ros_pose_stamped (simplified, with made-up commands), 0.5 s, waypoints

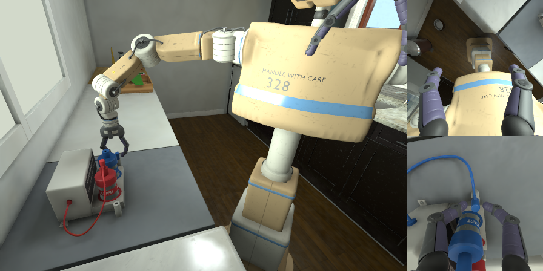R 263 -648 85, 0 1 -100, -60 80 1, 29, tips 0 -23 146, 0 22 147. L 275 72 579, 0 0 -100, 0 -100 0, 126, tips 0 75 146, 0 -74 147. Base. Camera 759 2 609, -79 -37 -48, -45 89 6
right_pose: {position: {x: 0.2627, y: -0.6480, z: 0.0849}, orientation: {x: 0.314, y: -0.949, z: -0.003, w: 0.001}}
right_gripper: {position: 0.0288}
right_thumb: {thumb_x: 0.0000, thumb_y: -0.0230, thumb_z: 0.1463}
right_index: {index_x: 0.0000, index_y: 0.0225, index_z: 0.1466}
left_pose: {position: {x: 0.2753, y: 0.0721, z: 0.5788}, orientation: {x: -1.000, y: 0.000, z: 0.001, w: 0.001}}
left_gripper: {position: 0.1261}
left_thumb: {thumb_x: 0.0000, thumb_y: 0.0746, thumb_z: 0.1460}
left_index: {index_x: 0.0000, index_y: -0.0740, index_z: 0.1466}
base: {forward: 0.0000, left: 0.0000, turn_left: 0.000}

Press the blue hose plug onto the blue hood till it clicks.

right_pose: {position: {x: 0.2612, y: -0.6489, z: 0.0848}, orientation: {x: 0.314, y: -0.949, z: -0.003, w: 0.001}}
right_gripper: {position: 0.0000}
right_thumb: {thumb_x: 0.0000, thumb_y: -0.0113, thumb_z: 0.1463}
right_index: {index_x: 0.0000, index_y: 0.0132, index_z: 0.1467}
left_pose: {position: {x: 0.2751, y: 0.0721, z: 0.5789}, orientation: {x: -1.000, y: 0.000, z: 0.002, w: 0.001}}
